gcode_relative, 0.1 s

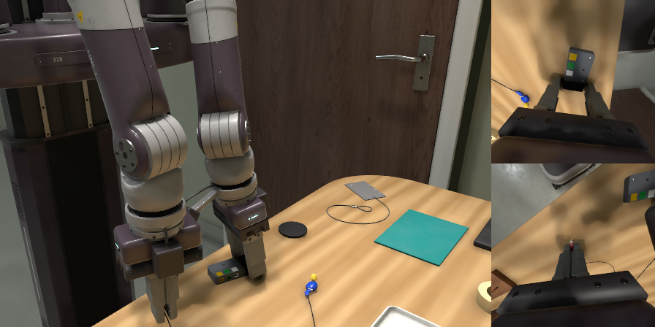R 463 -130 42, -1 0 -100, 27 96 0, 5. L 432 51 17, 4 17 -99, -97 26 0, 48. Camera 875 -372 433, -67 64 -38, 69 73 0

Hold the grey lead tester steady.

T1 G91 G1 X0.0 Y0.0 Z0.0 A0.0 B0.0 C0.0 S0.0
T2 G91 G1 X0.0 Y-0.3 Z0.6 A-3.0 B1.0 C0.0 S47.9
